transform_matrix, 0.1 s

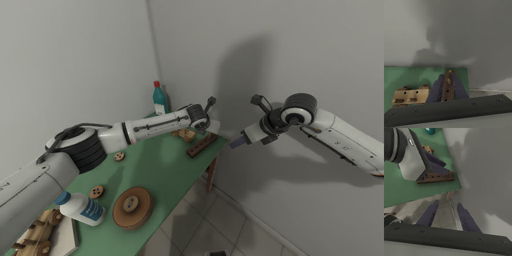R 479 -237 855, 40 17 -90, 38 -93 0, 59. L 612 -147 813, 53 -37 -77, -57 -82 0, 28. Base. Head -6 43. Camera 152 -8 1262, 73 -7 -68, -10 -100 0
right matrix: 0.835 0.376 0.402 0.479 0.338 -0.926 0.165 -0.237 0.435 -0.002 -0.901 0.855; gripper: 0.059
left matrix: 0.629 -0.572 0.526 0.612 -0.437 -0.820 -0.369 -0.147 0.643 0.003 -0.766 0.813; gripper: 0.028
base: 0.000 0.000 0.000
head: -0.099 0.751

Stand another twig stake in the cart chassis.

left matrix: 0.629 -0.572 0.527 0.612 -0.437 -0.820 -0.369 -0.147 0.644 0.002 -0.765 0.795
